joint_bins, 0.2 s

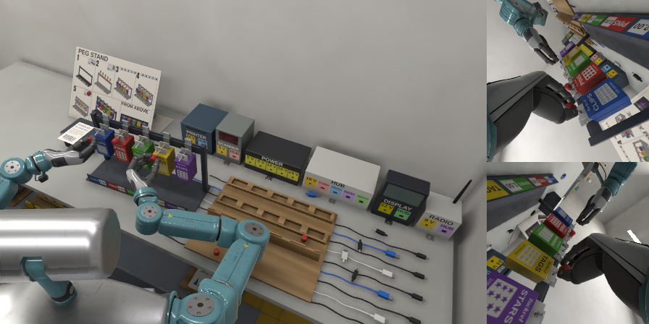R joints 79 26 -77 121 -19 -73 -8, 607 -39 196, 94 -34 3, 34 94 11, 9, tips 16 35 125, 22 59 125, 4 59 125. L joints 62 43 -35 87 131 -36 -152, 690 182 194, 93 -36 4, 36 93 -10, 9, tips 15 -34 124, 21 -58 125, 4 -59 126. Torso joints 201. Base. Camera -154 -297 948, 72 -2 -70, 1 -100 5

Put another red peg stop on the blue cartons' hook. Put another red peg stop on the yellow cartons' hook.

128 129 129 126 128 131 129 0 128 128 128 128 128 128 128 128 128 129 126 128 125 127 127 127 0 128 128 128 128 128 128 128 128 128 128 128 128 128
